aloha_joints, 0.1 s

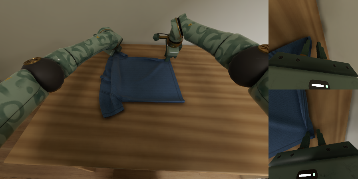R joints 105 8 -95 35 -120 78 -83, 785 -154 826, 38 0 -93, 93 1 38, 24. L joints 95 8 -79 37 60 -53 -66, 855 144 831, 75 0 -66, 56 -53 64, 24. Torso joints 174. Base. Head 3 50. Camera 222 4 1200, 64 3 -77, 5 -100 0
[1.665, 0.137, -1.386, 0.643, 1.042, -0.917, -1.156, 0.22, 1.835, 0.144, -1.651, 0.613, -2.089, 1.361, -1.448, 0.22, 0.174, 0.000, 0.000, 0.000, 0.051, 0.872]

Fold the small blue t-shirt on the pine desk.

[1.659, 0.127, -1.401, 0.625, 0.985, -0.859, -1.136, 0.22, 1.827, 0.099, -1.639, 0.515, -2.076, 1.337, -1.494, 0.22, 0.174, 0.000, 0.000, 0.000, 0.048, 0.870]
